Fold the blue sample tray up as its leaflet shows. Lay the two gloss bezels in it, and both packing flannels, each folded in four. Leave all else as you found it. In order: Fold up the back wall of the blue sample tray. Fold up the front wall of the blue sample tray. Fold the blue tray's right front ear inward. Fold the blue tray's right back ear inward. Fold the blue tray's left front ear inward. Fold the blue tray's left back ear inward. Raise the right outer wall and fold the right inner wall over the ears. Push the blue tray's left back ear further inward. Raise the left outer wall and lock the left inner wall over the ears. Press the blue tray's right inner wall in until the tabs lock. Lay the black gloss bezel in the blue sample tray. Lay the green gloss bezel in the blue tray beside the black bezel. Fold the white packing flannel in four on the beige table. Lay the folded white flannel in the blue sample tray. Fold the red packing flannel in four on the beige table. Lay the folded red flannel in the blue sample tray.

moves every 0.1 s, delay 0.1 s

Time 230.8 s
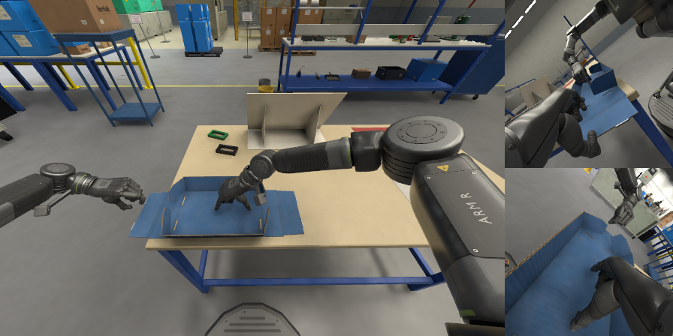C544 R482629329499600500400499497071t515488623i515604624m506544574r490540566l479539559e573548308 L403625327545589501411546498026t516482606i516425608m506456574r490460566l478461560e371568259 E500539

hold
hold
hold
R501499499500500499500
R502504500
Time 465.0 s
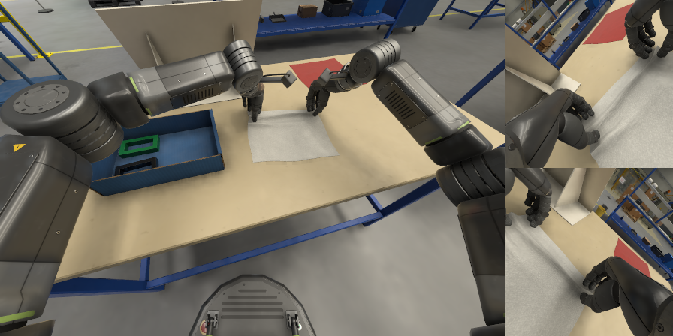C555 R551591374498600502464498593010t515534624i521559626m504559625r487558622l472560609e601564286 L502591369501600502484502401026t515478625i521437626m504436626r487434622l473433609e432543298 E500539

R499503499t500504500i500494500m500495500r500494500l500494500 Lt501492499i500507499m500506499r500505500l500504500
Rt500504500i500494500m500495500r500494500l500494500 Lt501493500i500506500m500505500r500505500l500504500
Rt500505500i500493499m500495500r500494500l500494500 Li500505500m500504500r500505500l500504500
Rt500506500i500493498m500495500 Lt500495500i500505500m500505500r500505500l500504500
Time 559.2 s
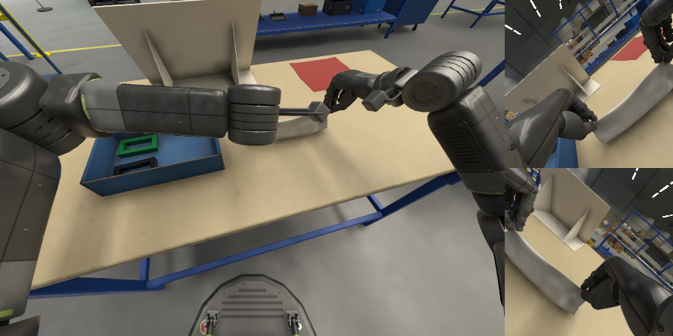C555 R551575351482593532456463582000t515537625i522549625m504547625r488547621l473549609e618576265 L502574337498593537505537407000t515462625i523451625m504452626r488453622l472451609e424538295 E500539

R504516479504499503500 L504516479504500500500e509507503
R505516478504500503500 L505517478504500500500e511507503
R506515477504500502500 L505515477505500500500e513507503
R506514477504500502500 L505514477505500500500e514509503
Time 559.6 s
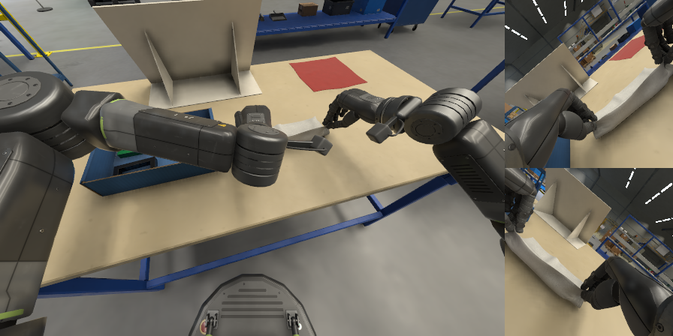C555 R553581343479590537456457579000t515537625i522549625m504547625r488547621l473549609e624578254 L504581329498591542504542409000t515462625i523451625m504452626r488453622l472451609e427541296 E500539

R505513477504500502500 L505513477505500500500e516509503
R505512476504500502500 L505513476505500500500e518510503
R506510475504500502500 L505511475505500500500e520509503
R506508475504500502500 L505508475504500500500e522508502
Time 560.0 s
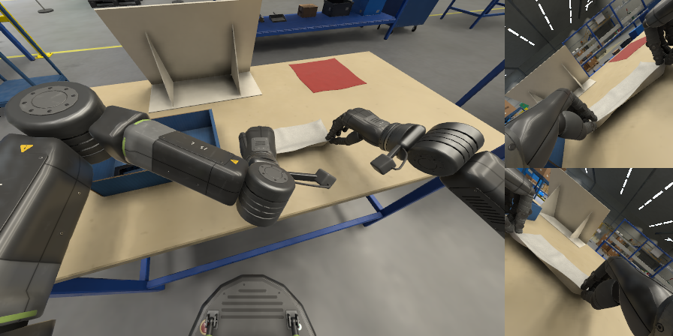C555 R556587335476588542458452577000t515537625i522549625m504547625r488547621l473549609e630577242 L506587321498588548504548413000t515462625i523451625m504452626r488453622l472451609e433545297 E500539

R505505479503500502500 L505505478503500500500e520501502
R503502483502500502500 L504503483503500500500e517494501
R501500491501500501500 Le511493500
hold
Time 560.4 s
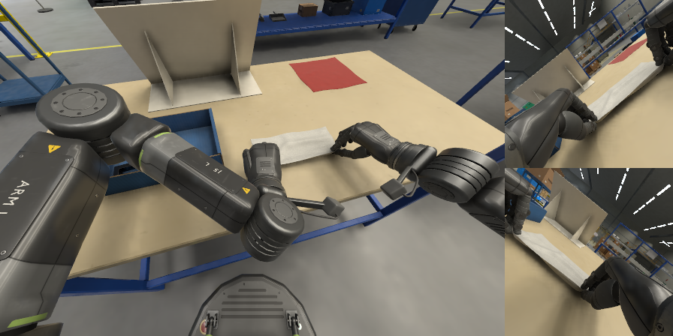C555 R558589327474585546459447575000t515537625i522549625m504547625r488547621l473549609e635570231 L508589313498585553504553415000t515462625i523451625m504452626r488453622l472451609e440545298 E500539

R499500499
L499499499
L499499499
hold
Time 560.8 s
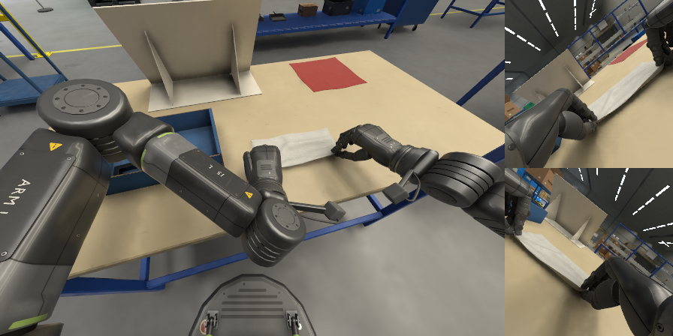C555 R558589326474585546460447575000t515537625i522549625m504547625r488547621l473549609e635569230 L509590312498585553504553415000t515462625i523451625m504452626r488453622l472451609e441544298 E500539

hold
R500496497499500499500 L499497498499501500500
R500492495498501499500 L499494497498503500500
R500488491497502498500 L499491496497504500500
R500487489497502498500 L499490494497505500500
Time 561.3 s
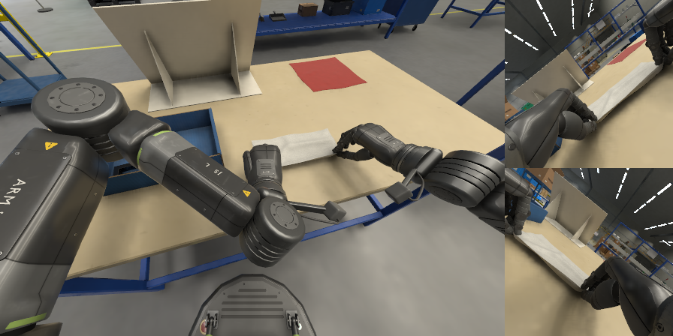C555 R558588325475586545460449576000t515537625i522549625m504547625r488547621l473549609e635567230 L509589312499586551502551414000t515462625i523451625m504452626r488453622l472451609e440543298 E500539

R501489486496502497500 L500491492497505501500
R502492485496503497500 L500494491496506501500
R502497484495503497500 L500498491496506500500
R501502485496503498500 L500501491496505500500
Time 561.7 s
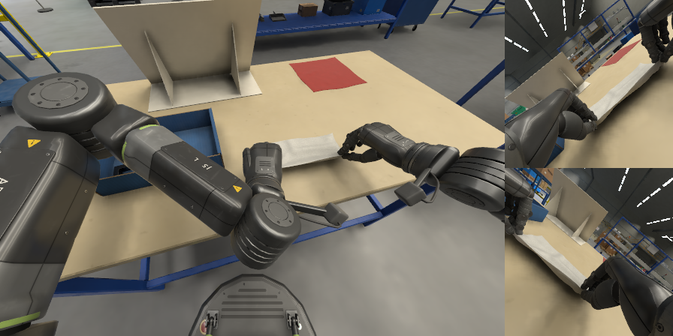C555 R559585320480589541461454580000t515537625i522549625m504547625r488547621l473549609e637562229 L509586309502588547495547412000t515462625i523451625m504452626r488453622l472451609e438541298 E500539

R501506486496502498500 L500505493496505500500
R501509487496502498500 L500507494496505500500
R501509490496502498500 L499506495497505500500
R500508493497502498500 L499505496497504500500
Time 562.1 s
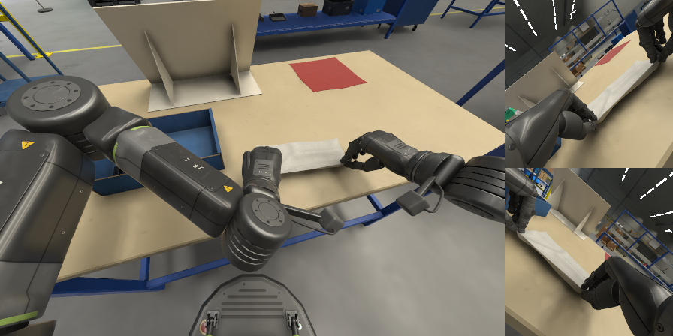C555 R560588315483592536462460583000t515537625i522549625m504547625r488547621l473549609e638556226 L510588306505591542490543410000t515461625i523451625m504452626r488453622l472451609e435542298 E500539

R500504496498501499500 Le497498499
hold
L499499499
hold
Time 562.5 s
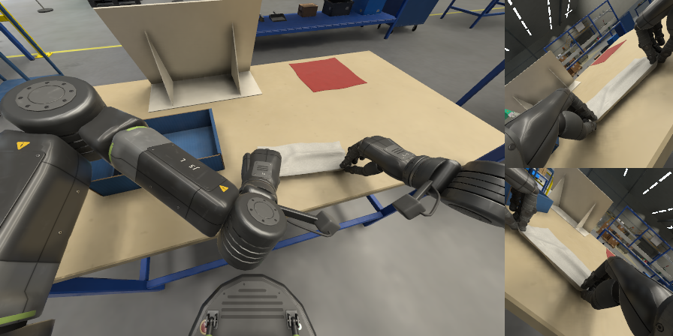C555 R561590314485593535462462585000t515537625i522549625m504547625r488547621l473549609e638556226 L510590306506591540487541410000t515461625i523451625m504452626r488453622l472451609e433542297 E500539

hold
R499490502499500499500 L499490500499500500500
R498480504 L498480502498500501500
R497470506498500499500 L498470504497499501500
R497466506497500499500 L498466504497499500500e492479496
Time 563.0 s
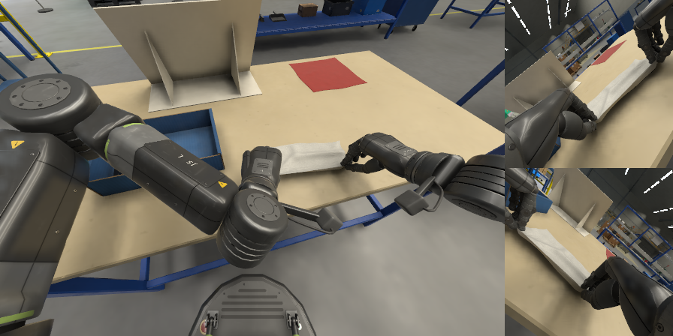C555 R560587315485593534462463585000t515537625i522549625m504547625r488547621l473549609e637559228 L509587306505592539487539409000t515461625i523451625m504452626r488453622l472451609e432541297 E500539

R497464506497500499500 L498464504496499500500e493466492
R497463505497500498500 L498463504496499500500e493462490
R497463504498500498500 L498462504496499501500
R497463504498500498500 L498463503496499501500
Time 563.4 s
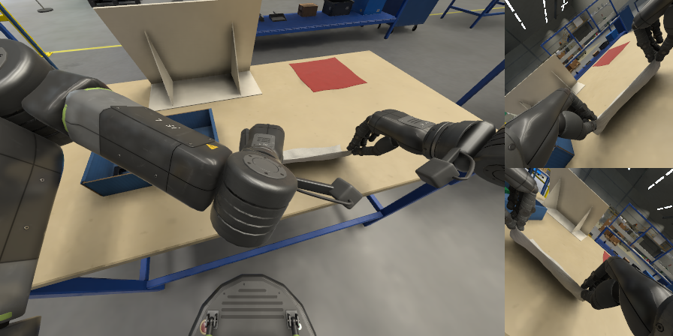C555 R560574317487594530462467586000t515537625i522549625m504547625r488547621l473549609e634567238 L509574308504594534488535407000t515461625i523451625m504452626r488453622l472451609e430530294 E500539

R496463505497500499500 L498463503496499500500
R497464504497500499500 L498465502497499500500
R497470503498500499500 L498470502497499500500
R498478501499500499500 L498478501
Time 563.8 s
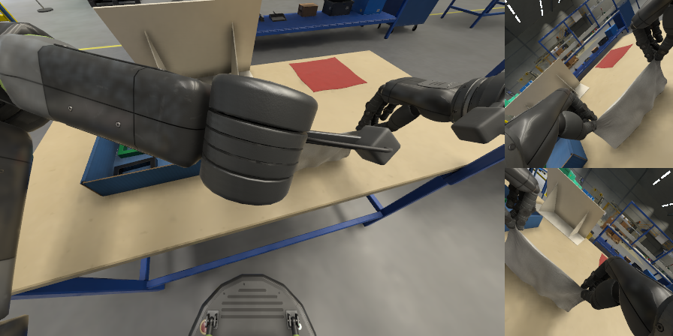C555 R559560319488596526461471587000t515537625i522549625m504547625r488547621l473549609e629567252 L509560309503596529489530405000t515461625i523451625m504452626r488453622l472451609e428523292 E500539

R499486500 L499487500
L499495499500500500500
hold
L499499499
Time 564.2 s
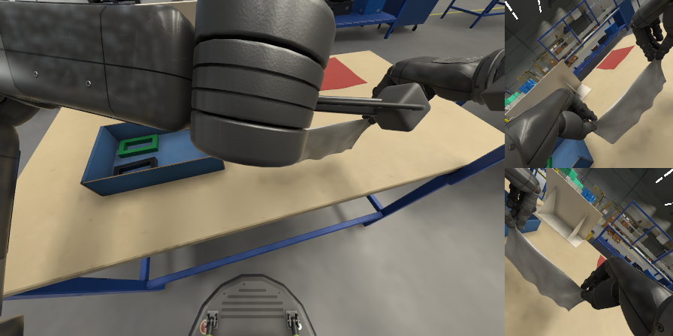C555 R559554319489596525461472588000t515537625i522549625m504547625r488547621l473549609e627565257 L508555309503596528490528405000t515461625i523451625m504452626r488453622l472451609e427520291 E500539

Le498497499
hold
hold
hold
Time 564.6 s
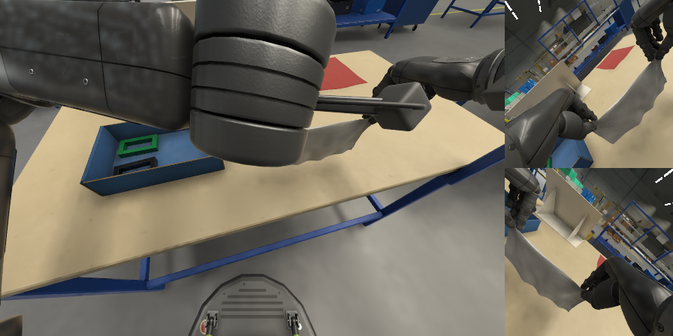C555 R559554319489596525461472588000t515537625i522549625m504547625r488547621l473549609e627565257 L508554309503596528490528404000t515461625i523451625m504452626r488453622l472451609e427519290 E500539

hold
hold
hold
hold
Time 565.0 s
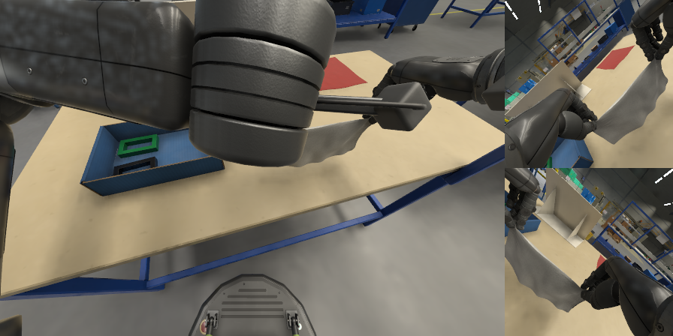C555 R559554319489596526461472588000t515537625i522549625m504547625r488547621l473549609e627565257 L508554309503596528490528405000t515461625i523451625m504452626r488453622l472451609e427519290 E500539

hold
hold
hold
hold
